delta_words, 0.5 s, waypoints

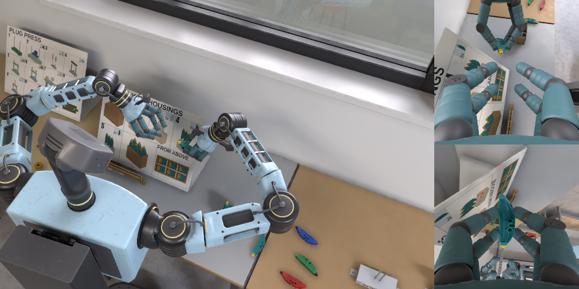R -65 1061 866, -58 79 19, -16 12 -98, 15, tips 18 -16 130, 19 16 130, -19 15 131, -19 -17 131. L -176 991 886, 65 73 -21, -30 0 -95, 24, tips 19 20 131, 19 -20 131, -19 -21 131, -19 20 131. Base. Camera 1290, 2 77 64, 100 -2 0

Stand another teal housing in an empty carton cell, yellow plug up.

R left 36 up 34 near 5 tipnear 5 cw 8 tipleft 9 close 15t500507498i500490496m500488495r500511496 L right 13 down 10 near 1 tipright 1 close 1t500500500i500500500m500500500r500500500 B500500500
